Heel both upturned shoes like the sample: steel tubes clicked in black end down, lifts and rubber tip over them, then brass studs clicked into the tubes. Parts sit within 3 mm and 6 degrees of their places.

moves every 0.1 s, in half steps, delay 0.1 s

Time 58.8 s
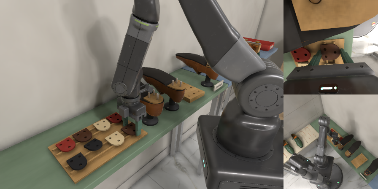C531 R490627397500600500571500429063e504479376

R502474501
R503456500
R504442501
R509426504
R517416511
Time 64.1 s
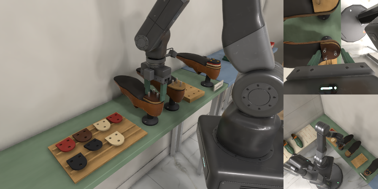C531 R512598413500600499570499429067e540458379

R500488500
R498474499
R493462492500492500500
R482460484500482500500
R463482469500464500500
R444510455500446500500
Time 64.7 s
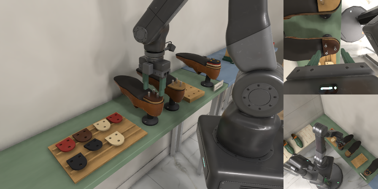C531 R510591412501600500575499434067e545456375

R436530449500438500500
R435540450500438500500
R438544450500436500500
R439546451499436502500
R442548453499436502500
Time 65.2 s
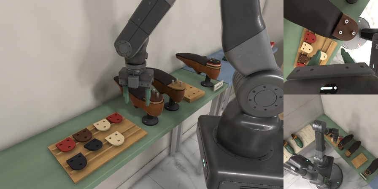C531 R494599399501600500599499483067e531460371

R443550456499438502500
R448550460499438502500
R455548463499436502500
R466544472499436502500
R476540479499440502500
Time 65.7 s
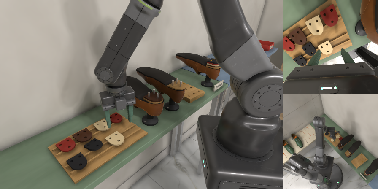C531 R479613387501600500590499543067e513470366

R488534489499456502500
R496528495499476502500
R501516498500490500500
hold
hold
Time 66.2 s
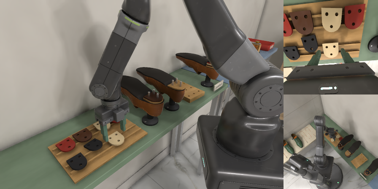C531 R475621384500600500571500571067e504477365

hold
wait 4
R502512501502500501497
R502522501
R503522500
R503516500499500502500
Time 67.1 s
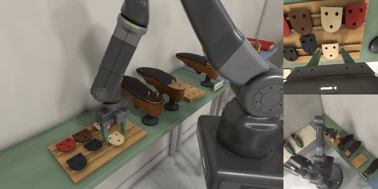C531 R475624384500600501571499571067e502479365

R503508500
hold
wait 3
R502500501500500500460
R502500501500500500460
R501500498500500500460
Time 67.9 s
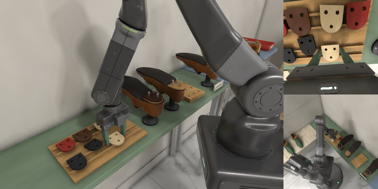C531 R475626384500600500571500571064e501480366

R501498498
hold
R503498500500500500490
R503492500500500500490
R503482500500500500490
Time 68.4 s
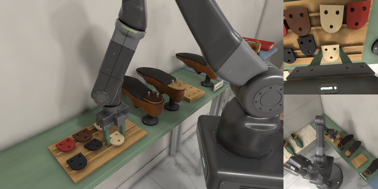C531 R475626384500600500571500571056e500481366

R502466501
R505450504
R513434510
R525422517
R538420529
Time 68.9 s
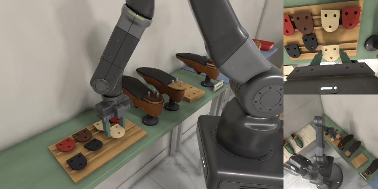C531 R477616385500600500571500571056e510473366

R549422538
R556430545
R562438550
R567446554
R573454556
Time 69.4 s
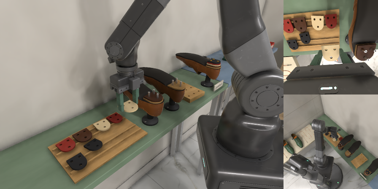C531 R490596396500600500571500571056e532460369

R572464557
R569476555
R558490547
R548504536
R530516523
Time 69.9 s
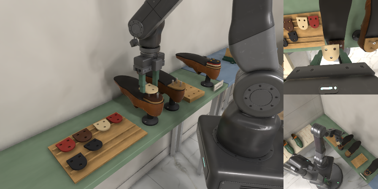C531 R508588411499600500571501571056e548455373

R513522510
R503518502
hold
hold
hold
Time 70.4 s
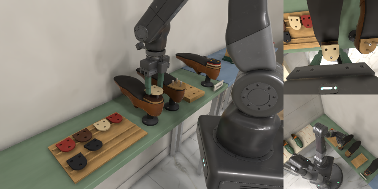C531 R512592414500600500571500571056e545456376

hold
hold
R500500497
hold
hold
R500498500
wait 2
R500504497
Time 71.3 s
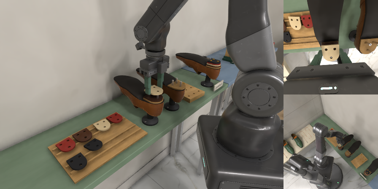C531 R512592414500600500571500571056e545456376

R500508497
R502506497
R502504497
R500502497
R496502499
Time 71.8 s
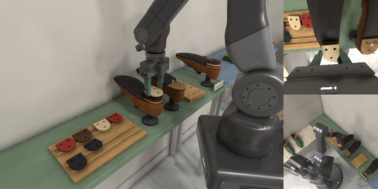C531 R512593414500600500571500571056e544456377

R499502502
R502502504
R504502501
R504502495
R502502494
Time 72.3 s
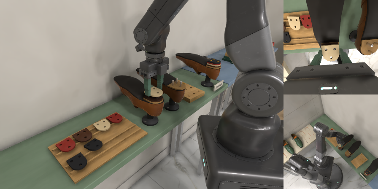C531 R511594414500600500571500571056e544457377

R500504497
R500508500
R500508500
R500506500
R501506498
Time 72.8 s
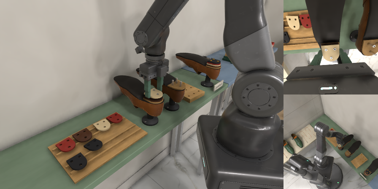C531 R511596414500600500571500571056e542457378

R501508498
R501508498
hold
hold
R500500500500500500513
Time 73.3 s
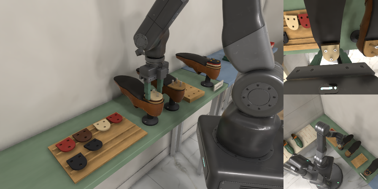C531 R511598414500600500571500571056e540458379

hold
hold
hold
hold
R501490498
R501476498
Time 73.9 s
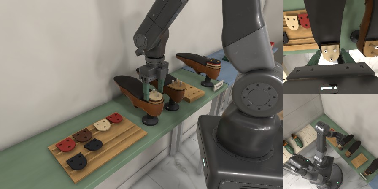C531 R511598414500600500571500571069e540458379

R498460499500506500500
R494446498500516500500
R476436499500530500500
R452434501500546500500
R426450501500554500500
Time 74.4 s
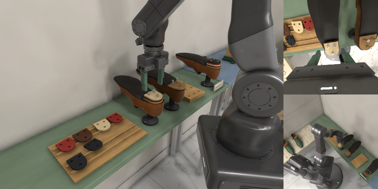C531 R509586414500600500579500561069e549455373

R409472501500556500500
R404504500500556500500
R409530501500556500500
R420556502499556502500
R436576501500556503500
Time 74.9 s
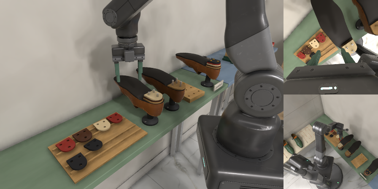C531 R486582414501600500599499514069e538458375

R454588500502556501500
R466594499502556501500
R478592499499556502500
R490586500499554502500
R497572500502554501500
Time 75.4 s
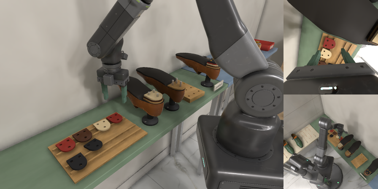C531 R473606414501600500592499462069e515471381

R498560499502552501500
R498544499502536501500
R500528500500518500500
R503514500500508500500
hold
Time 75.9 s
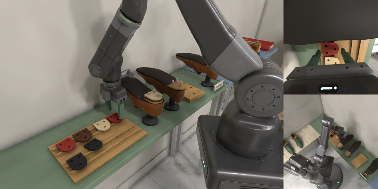C531 R472621414501600500572500430069e505481385

hold
hold
hold
R501512498
R501524498499498502500
R501524498
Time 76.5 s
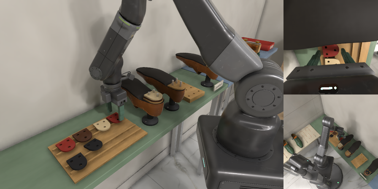C531 R472623414500600500571500429069e504482385

R501514498
R504506498
R503502500
hold
hold
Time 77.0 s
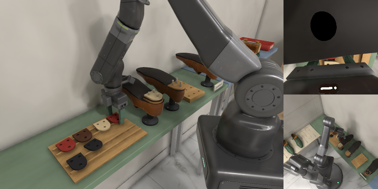C531 R472627415500600500571500430069e501484387

R501498498500500500460
R501498498500500500460
R501498498500500500460
R501498498502500501460
R501498498502500501490
R501498498500500500490
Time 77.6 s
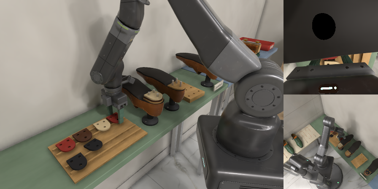C531 R472626414500600500571500430060e501484386

R501498498500500500490
R503488500
R503472500
R504454498
R507440498
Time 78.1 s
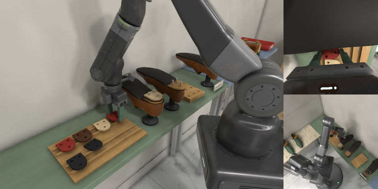C531 R472623414500600500571500430060e503482386

R514424498
R521412499
R535406497
R548410496
R562418497
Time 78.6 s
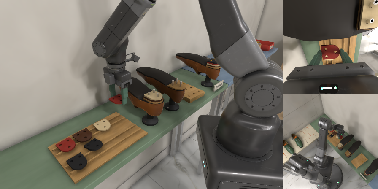C531 R478601414499600500571501430060e519469381

R574428496
R584442496
R592458495
R592478495
R584498496
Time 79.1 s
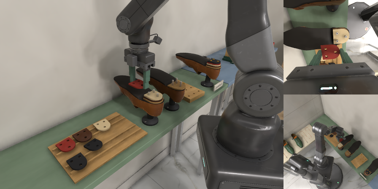C531 R500585413499600500571501430060e543456374

R562518497
R540530498
R520532497
R507526500
R503514500
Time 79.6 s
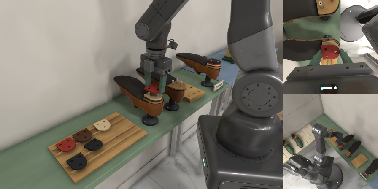C531 R512591413500600500571500430060e547455375

hold
hold
hold
R498500499498502499500
R498506499
